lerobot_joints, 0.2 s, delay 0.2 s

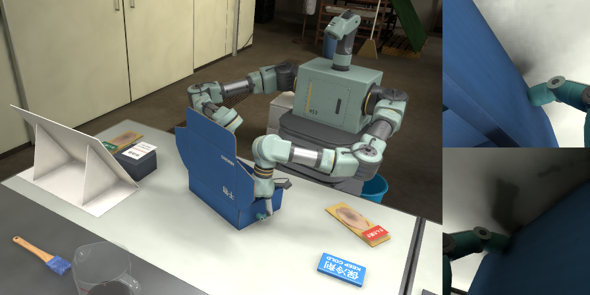R joints 73 46 -79 116 -160 107 131, 533 -222 7, 42 -6 -91, 11 99 -1, 10, tips 0 -15 132, -5 5 130, -16 5 129. L joints 81 11 -79 74 -143 110 104, 590 17 20, 13 -3 -99, 21 98 -1, 35, tips 0 20 131, 21 -19 130, -22 -18 131. Torso joints 261. Base. Camera 1427 499 803, -70 -52 -49, -61 79 4
{"right_j1.pos": 72.9, "right_j2.pos": 45.7, "right_j3.pos": -79.2, "right_j4.pos": 116.2, "right_j5.pos": -159.6, "right_j6.pos": 106.7, "right_j7.pos": 131.1, "right_grip.pos": 7, "right_thumb_x.pos": 0.0, "right_thumb_y.pos": -15.4, "right_thumb_z.pos": 132.2, "right_index_x.pos": -4.9, "right_index_y.pos": 5.0, "right_index_z.pos": 129.5, "right_middle_x.pos": -15.9, "right_middle_y.pos": 5.4, "right_middle_z.pos": 128.7, "left_j1.pos": 80.6, "left_j2.pos": 10.7, "left_j3.pos": -79.2, "left_j4.pos": 74.1, "left_j5.pos": -143.0, "left_j6.pos": 110.3, "left_j7.pos": 103.8, "left_grip.pos": 25, "left_thumb_x.pos": 0.0, "left_thumb_y.pos": 20.1, "left_thumb_z.pos": 130.6, "left_index_x.pos": 21.3, "left_index_y.pos": -18.9, "left_index_z.pos": 130.3, "left_middle_x.pos": -21.6, "left_middle_y.pos": -18.1, "left_middle_z.pos": 130.7, "t1.pos": 260.7, "forward.pos": 0.0, "left.pos": 0.0, "turn_left.pos": 0.0}

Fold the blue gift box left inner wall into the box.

{"right_j1.pos": 70.3, "right_j2.pos": 46.7, "right_j3.pos": -78.8, "right_j4.pos": 116.3, "right_j5.pos": -160.1, "right_j6.pos": 103.7, "right_j7.pos": 131.7, "right_grip.pos": 0, "right_thumb_x.pos": 0.0, "right_thumb_y.pos": -1.0, "right_thumb_z.pos": 122.7, "right_index_x.pos": -16.4, "right_index_y.pos": -9.3, "right_index_z.pos": 113.9, "right_middle_x.pos": -2.0, "right_middle_y.pos": 1.1, "right_middle_z.pos": 120.4, "left_j1.pos": 80.5, "left_j2.pos": 10.9, "left_j3.pos": -79.3, "left_j4.pos": 73.6, "left_j5.pos": -143.1, "left_j6.pos": 110.2, "left_j7.pos": 103.4, "left_grip.pos": 0, "left_thumb_x.pos": 0.0, "left_thumb_y.pos": 6.2, "left_thumb_z.pos": 124.8, "left_index_x.pos": 6.3, "left_index_y.pos": -3.1, "left_index_z.pos": 122.4, "left_middle_x.pos": -5.9, "left_middle_y.pos": -4.0, "left_middle_z.pos": 121.9, "t1.pos": 260.1, "forward.pos": 0.0, "left.pos": -0.1, "turn_left.pos": 0.0}
